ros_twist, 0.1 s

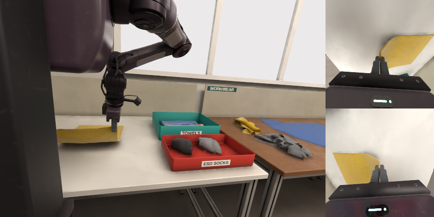R 276 -126 946, 29 5 -96, -96 2 -29, 3. L 281 123 945, 26 -35 -90, 96 -2 29, 3. Base. Camera -341 -193 1191, 95 -21 -23, -20 -98 7

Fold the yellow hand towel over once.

right_twist: {linear: {x: -0.001, y: -0.008, z: -0.005}, angular: {x: 0.06, y: 0.04, z: 0.00}}
right_gripper: {position: 0.000}
left_twist: {linear: {x: -0.008, y: 0.005, z: -0.003}, angular: {x: 0.00, y: 0.00, z: 0.00}}
left_gripper: {position: 0.000}
cmd_vel: {linear: {x: 0.000, y: 0.000}, angular: {z: 0.00}}
